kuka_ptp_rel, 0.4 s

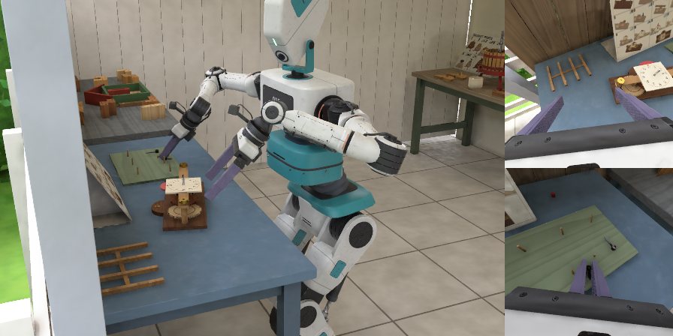R joints 74 79 -86 137 -138 94 105, 409 -413 29, 43 -44 -78, -71 -70 0, 12. L joints 80 78 -61 123 -97 69 23, 503 284 184, 61 -26 -75, -39 -92 0, 127. Torso joints 284. Base. Camera 1038 1618 784, -41 -84 -36, -89 45 -1

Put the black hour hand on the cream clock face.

R: PTP_REL {A1 3.73, A2 0.26, A3 4.13, A4 1.14, A5 5.93, A6 3.71, A7 -3.13}
R: GRIP(0.0)
